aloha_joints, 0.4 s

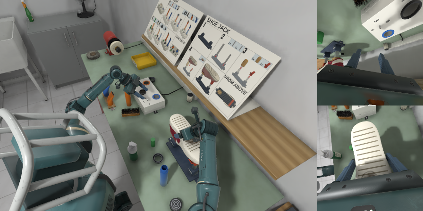R joints 96 6 -85 61 -66 70 -37, 541 111 1006, -1 58 -82, 100 0 -1, 90. L joints 13 65 17 97 85 -82 -46, 483 472 980, 61 -31 -73, 67 69 27, 52. Torso joints 321. Base. Camera 188 -309 1749, 31 62 -72, 90 -44 0
[0.233, 1.143, 0.299, 1.690, 1.480, -1.439, -0.811, 0.47, 1.679, 0.107, -1.478, 1.065, -1.158, 1.215, -0.647, 0.82, 0.321, 0.000, 0.000, 0.000]

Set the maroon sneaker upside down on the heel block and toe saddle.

[0.144, 1.158, 0.362, 1.761, 1.419, -1.465, -0.709, 0.47, 1.680, 0.120, -1.477, 1.081, -1.159, 1.215, -0.644, 1.00, 0.321, 0.000, 0.000, 0.000]
